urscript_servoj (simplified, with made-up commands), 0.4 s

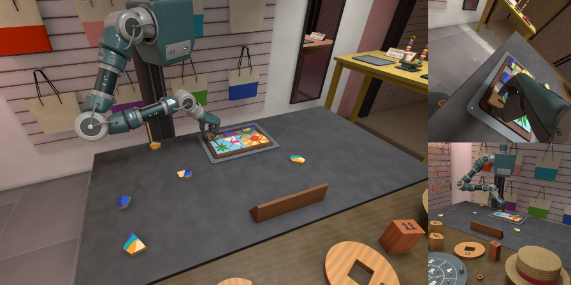R joints 6 43 -58 132 24 -60 5, 262 7 30, 0 0 -100, 44 90 0, 15, tips 15 26 125, 15 67 126, 7 45 65, -10 42 57, -22 42 52. Torso joints 825. Base. Camera 807 -600 562, -53 62 -58, 77 64 -3
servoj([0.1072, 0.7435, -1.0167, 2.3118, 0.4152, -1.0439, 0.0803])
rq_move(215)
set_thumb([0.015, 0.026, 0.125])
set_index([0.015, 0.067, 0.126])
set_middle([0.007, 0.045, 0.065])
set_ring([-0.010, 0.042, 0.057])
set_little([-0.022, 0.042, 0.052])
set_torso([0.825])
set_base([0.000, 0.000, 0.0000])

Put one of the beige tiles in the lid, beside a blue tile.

servoj([0.1550, 0.6876, -1.0412, 2.2888, 0.4212, -1.1653, 0.0761])
rq_move(255)
set_thumb([0.015, 0.035, 0.123])
set_index([0.016, 0.057, 0.124])
set_ring([-0.011, 0.043, 0.057])
set_little([-0.021, 0.041, 0.052])
set_base([0.000, 0.000, 0.0002])
